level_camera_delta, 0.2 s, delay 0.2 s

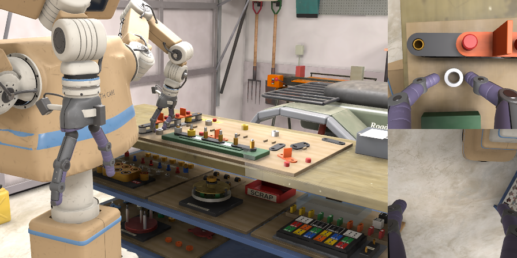R -180 281 770, 0 100 0, 41 0 91, 126, tips 0 -74 146, 0 74 147. L -125 431 1774, -27 94 22, 63 0 77, 35, tips 0 26 146, 0 -26 146. Base. Camera 469, 0 24 97, 100 -1 0

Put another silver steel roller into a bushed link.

R500500500 L500508500500500500475t500493500i500508500 B500500500
